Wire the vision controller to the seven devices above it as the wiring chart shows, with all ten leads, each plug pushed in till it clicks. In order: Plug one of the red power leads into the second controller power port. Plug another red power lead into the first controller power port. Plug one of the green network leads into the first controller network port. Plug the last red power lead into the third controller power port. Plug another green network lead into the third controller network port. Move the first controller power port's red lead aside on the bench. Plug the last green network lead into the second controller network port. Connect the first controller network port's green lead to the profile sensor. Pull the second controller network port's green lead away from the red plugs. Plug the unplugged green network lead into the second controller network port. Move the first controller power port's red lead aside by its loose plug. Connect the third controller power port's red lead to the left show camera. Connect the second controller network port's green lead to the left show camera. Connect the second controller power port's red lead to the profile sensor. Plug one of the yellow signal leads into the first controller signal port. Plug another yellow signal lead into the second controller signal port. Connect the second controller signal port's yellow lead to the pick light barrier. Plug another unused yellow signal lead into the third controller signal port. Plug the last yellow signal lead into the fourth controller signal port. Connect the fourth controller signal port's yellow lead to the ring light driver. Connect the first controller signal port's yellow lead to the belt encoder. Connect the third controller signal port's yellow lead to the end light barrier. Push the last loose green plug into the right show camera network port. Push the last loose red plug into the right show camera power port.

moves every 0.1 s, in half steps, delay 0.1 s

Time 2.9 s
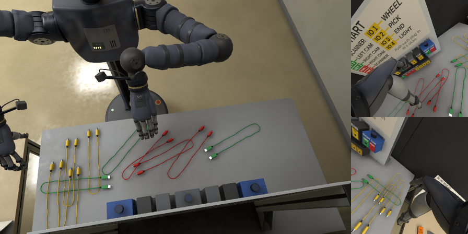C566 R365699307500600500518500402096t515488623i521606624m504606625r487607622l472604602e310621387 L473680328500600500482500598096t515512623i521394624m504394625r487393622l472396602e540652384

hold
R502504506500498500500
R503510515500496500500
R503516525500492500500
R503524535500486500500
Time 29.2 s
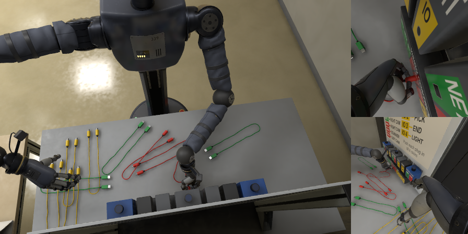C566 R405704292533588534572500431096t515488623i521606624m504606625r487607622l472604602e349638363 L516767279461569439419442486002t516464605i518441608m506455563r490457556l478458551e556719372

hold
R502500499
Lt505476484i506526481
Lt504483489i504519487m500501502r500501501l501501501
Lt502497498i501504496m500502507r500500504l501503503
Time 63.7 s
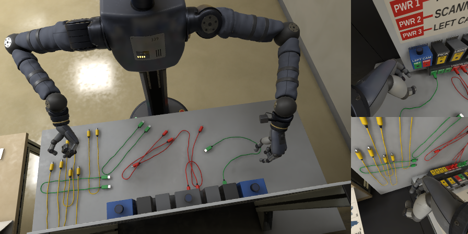C566 R387721306467517407561579493012t517527606i518567608m506543574r490540566l479539560e343681413 L588720309463592489470499595016t515475624i515432625m507457574r490460566l478461560e613668416

R528506507487472519500 L531474512500536500500
R529506509487472519500 L531474512500538503500
R530506508485470521500 L529474513501538504500
R531506509484470519500 L529476513501536504500e498508477
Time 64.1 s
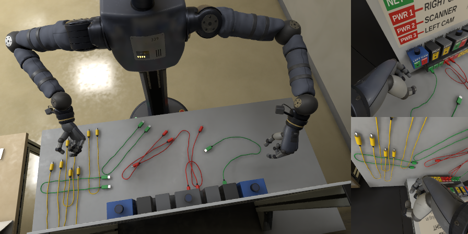C566 R394722308487503401550587496012t517527606i518567608m506543574r490540566l479539560e343680416 L595714312461592499497499600016t515475624i515432625m507457574r490460566l478461560e613667416

R533506508486472518500 L532478514501536504500
R534506510486472518500 L532480514501536504500
R535506511484470519500 L532482514502536506500
R535508511484470519500 L535482514502536506500
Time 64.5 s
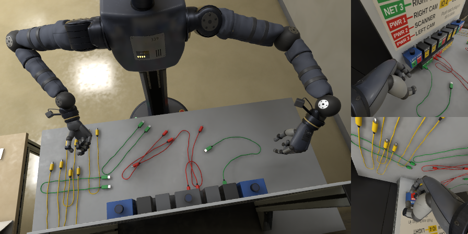C566 R404722310512490401536593495012t517527606i518567608m506543574r490540566l479539560e343680417 L602708316459590512528500596016t515475624i515432625m507457574r490460566l478461560e612671407

R537508510486470518500 L540482518502534506500
R537508510485470516500 L547480523504528505500
R537508513483470517500 L536484518502516503500
R538508514483472517500 L517494510
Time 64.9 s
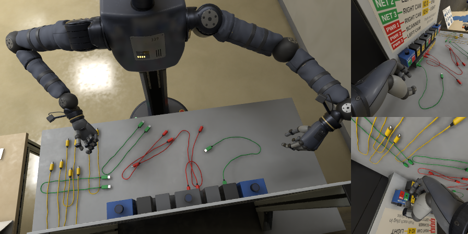C566 R413724313536481409524596490012t517527606i518567608m506543574r490540566l479539560e343681416 L612704320459588523549500587016t515475624i515432625m507457574r490460566l478461560e610672397

R528506512488478511500 L505500504502502499500
L500500500
R502500499498498501500
hold
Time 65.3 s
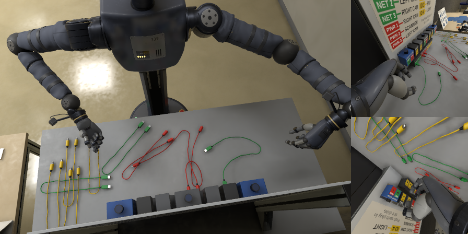C566 R418725315549478416519597486012t517527606i518567608m506543574r490540566l479539560e343682415 L613704321459588524550500587016t515475624i515432625m507457574r490460566l478461560e609672397

R500500500
R511502505496492505500
R525506511489480513500
R535508514483474515500
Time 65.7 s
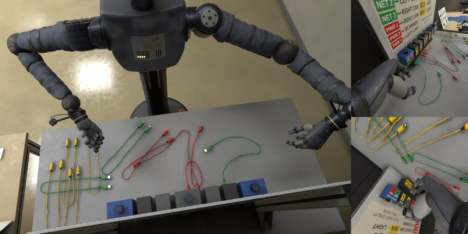C566 R420725315553477419517597484012t517527606i518567608m506543574r490540566l479539560e343682413 L613704321459588524550500587016t515475624i515432625m507457574r490460566l478461560e609672396

R541508515482470516500
R542508516482470516500
R539510516482470516500
R537510517482470516500
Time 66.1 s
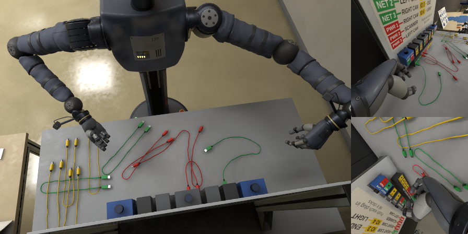C566 R430727320572475436510596473012t517527606i518567608m506543574r490540566l479539560e344685410 L613704321459588524550500587016t515475624i515432625m507457574r490460566l478461560e609672397

R537510517482472516500
R537510517482472516500
R537510517479470515500
R537512520479470515500
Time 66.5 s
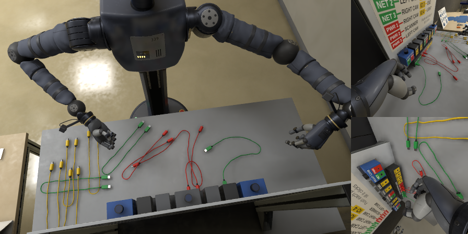C566 R438729324586476454506593463012t517527606i518567608m506543574r490540566l479539560e344686406 L613704321459588524550500587016t515475624i515432625m507457574r490460566l478461560e609672397

R537512520481472514500
R534512520481472514500
R533512518479472515500
R533512518479472515500
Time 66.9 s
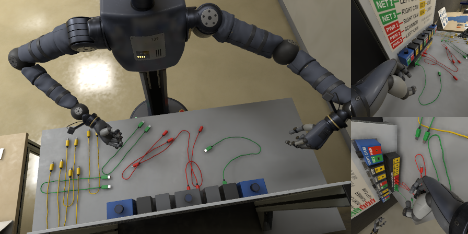C566 R446732329596481478506586450012t517527606i518567608m506543574r490540566l479539560e345688401 L613704321459588524550500587016t515475624i515432625m507457574r490460566l478461560e609672397

R533514518479472515500
R531514519478472514500
R530514518478472514500
R530514518478472514500
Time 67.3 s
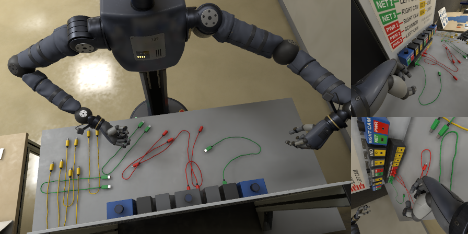C566 R455736334600491504510576436012t517527606i518567608m506543574r490540566l479539560e346690391 L613704321459588524550500587016t515475624i515432625m507457574r490460566l478461560e609672397

R529514519478474514500e507498458
R527516517478474514500e508500460
R526516516476474515500
R526514516475472513500
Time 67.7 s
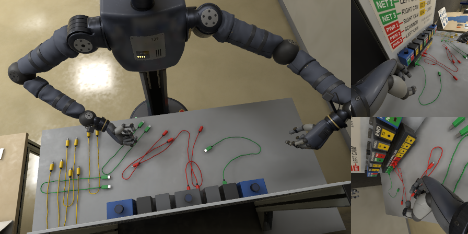C566 R461740339597504525516565426012t517527606i518567608m506543574r490540566l479539560e348691383 L613704321459588524550500587016t515475624i515432625m507457574r490460566l478461560e609672397

R523514515475474513500
R523516515477474512500
R525516514477474512500
R522516513475474513500
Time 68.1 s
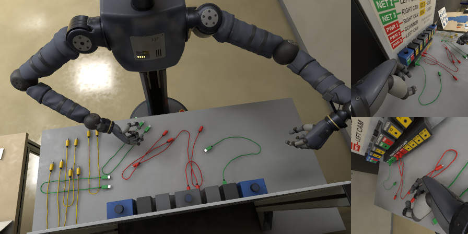C566 R466744343589519542527553419012t517527606i518567608m506543574r490540566l479539560e352694377 L613704321459588524550500587016t515475624i515432625m507457574r490460566l478461560e609672397

R521516512475476513500
R521516512475476513500
R521516512474476512500
R519516509472476513500
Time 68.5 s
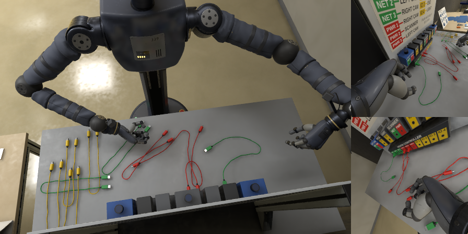C566 R471748346577537552538540416012t517527606i518567608m506543574r490540566l479539560e355697373 L613704321459588524550500587016t515475624i515432625m507457574r490460566l478461560e609672397

R519516509472476513500
R519516506472476513500
R518516504472478513500
R518516504472478513500
